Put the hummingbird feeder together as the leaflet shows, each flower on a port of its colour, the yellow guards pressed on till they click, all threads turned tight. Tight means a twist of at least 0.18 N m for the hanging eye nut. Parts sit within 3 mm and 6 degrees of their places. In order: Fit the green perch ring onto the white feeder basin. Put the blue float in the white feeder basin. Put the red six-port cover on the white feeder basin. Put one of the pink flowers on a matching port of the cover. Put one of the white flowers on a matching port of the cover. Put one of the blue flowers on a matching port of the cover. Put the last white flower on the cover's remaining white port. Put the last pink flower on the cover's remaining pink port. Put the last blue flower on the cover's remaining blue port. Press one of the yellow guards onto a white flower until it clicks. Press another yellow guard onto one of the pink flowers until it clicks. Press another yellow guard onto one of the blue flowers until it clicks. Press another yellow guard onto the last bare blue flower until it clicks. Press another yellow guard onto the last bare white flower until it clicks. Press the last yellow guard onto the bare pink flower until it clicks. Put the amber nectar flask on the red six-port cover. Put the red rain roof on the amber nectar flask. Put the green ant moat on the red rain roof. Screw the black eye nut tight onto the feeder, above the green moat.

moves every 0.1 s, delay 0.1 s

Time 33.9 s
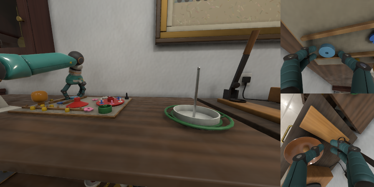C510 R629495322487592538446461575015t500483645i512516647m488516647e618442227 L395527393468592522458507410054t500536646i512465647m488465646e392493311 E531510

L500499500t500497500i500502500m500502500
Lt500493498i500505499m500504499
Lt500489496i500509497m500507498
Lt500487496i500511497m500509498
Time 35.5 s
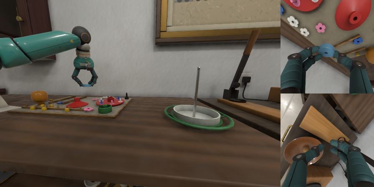C510 R629495322487592538446461575015t500483645i512516647m488516647e618442227 L425505381481592536422508438031t500524645i512473647m488479646e390485311 E531510

L551477477498523499500e500457502
L551477478499523498500
L551478478499523499500
L551479479499523499500e518483514
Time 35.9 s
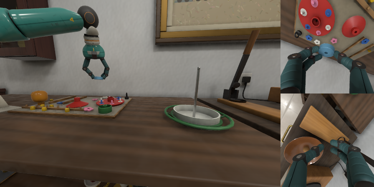C509 R630495324487592538446461575015t500483645i512516647m488516647e620443229 L449496373494592539405507468031t500524645i512473647m488479646e392468314 E531510

L550479480499523499500e521492517
Re500499501 L551481479499524499500e525498520
Re500500500 L553482478500524499500e528496520
Re500501499 L553484478500524499500e530493519
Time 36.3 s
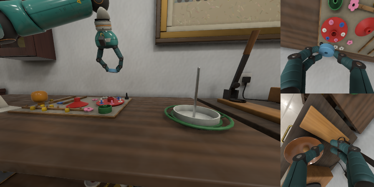C510 R628495322487592538446461575015t500483645i512516647m488516647e618442227 L470486362508592538400507503031t500524645i512473647m488479646e400463320 E531510

Re500500498 L553485478499524499500e532491518
L554487477499525499500e536494519
L553490477500524499500e537495517
L554493477500524499500e541499516
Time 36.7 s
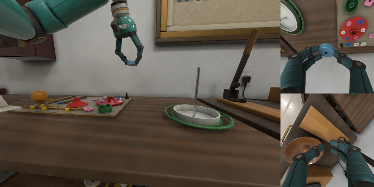C509 R630495324487592538446461575015t500483645i512516647m488516647e620442229 L495480353521592533408507538031t500524645i512473647m488479646e416461330 E531510

L554495476500525499500e544501514
L554498476500525500500
L555501476500525500500
L554504477499524499500
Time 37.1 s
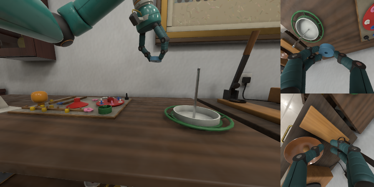C510 R628495322487592538446461575015t500483645i512516647m488516647e618442227 L517478341531592523428507569031t500524645i512473647m488479646e433461334 E531510

L551504478499523499500
L542504481500519499500
L533504485500515499500
L523503490500510499500
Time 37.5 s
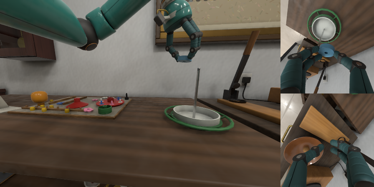C510 R629496322487592538446461575015t500483645i512516647m488516647e618442227 L539480331537592511455508589031t500524645i512473647m488479646e453463336 E531510

L514503493500506500500
L507502496500504500500
L504501499
L502500499
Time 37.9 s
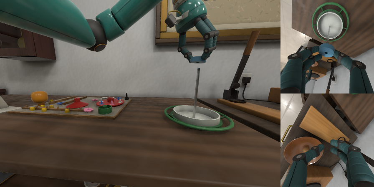C510 R629496322487592538446461575015t500483645i512516647m488516647e618442227 L546481327538592507465508593031t500524645i512473647m488479646e459464335 E531510

hold
hold
hold
L500502501500500497500
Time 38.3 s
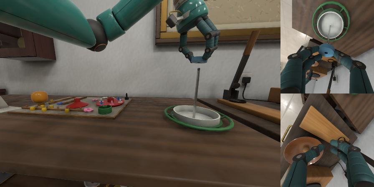C510 R629496322487592538446461575015t500483645i512516647m488516647e618442227 L546481327538592506465508593031t500524645i512473647m488479646e460464335 E531510

L500504501499500495500
L499505501499500495500
L499504500499499495500
L500504500499499495500
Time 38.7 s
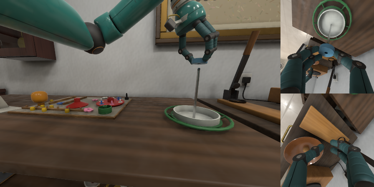C510 R629496322487592538446461575015t500483645i512516647m488516647e618442227 L547482327543590506466511593031t500524645i512473647m488479646e457467336 E531510

L500505500499500496500
L500506501t500490498m500506498
L500505500500500499500
L500505500
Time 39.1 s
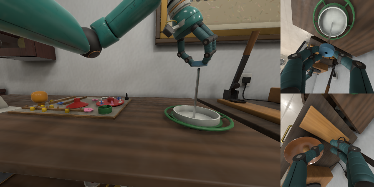C510 R629496322487592538446461575015t500483645i512516647m488516647e618442227 L547484328548587505466514593031t500524645i512473647m488479645e454470336 E531510

L500505500
L500504500t500490497i500512497m500504499
L500504500t500491498i500511498m500503499
Lt500492498m500502499
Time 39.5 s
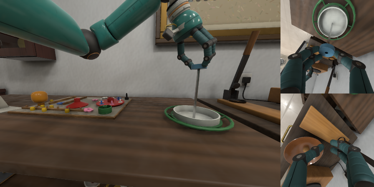C510 R629496322487592538446461575015t500483645i512516647m488516647e618442227 L547486328549587505466514593031t500525646i512473647m488480645e453471336 E531510

Li500511497
Lt500493498i500510497
Li500509497m500501499
L500502500t500494498i500510497
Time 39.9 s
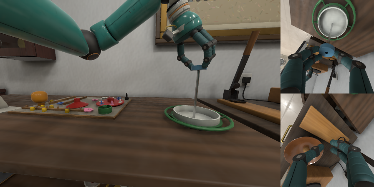C510 R629496322487592538446461575015t500483645i512516647m488516647e618442227 L547487328549587505466514593031t500525646i512473647m488480645e453471336 E531510

L500511500t500493498
L500522500t500491497i500512497m500503499
L499531500t500489497i500513497m500504499
L499538499m500505499
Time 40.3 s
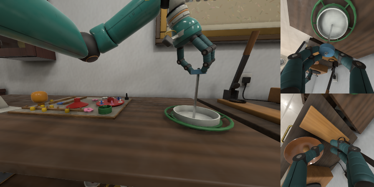C510 R629496322487592538446461575015t500483645i512516647m488516647e618442227 L547492328548587505466514593031t500525646i512473646m488479645e452474336 E531510

L500540499t500488497i500514497m500506499
L500541499
L500540499
L500539499t500490497i500512497m500504499
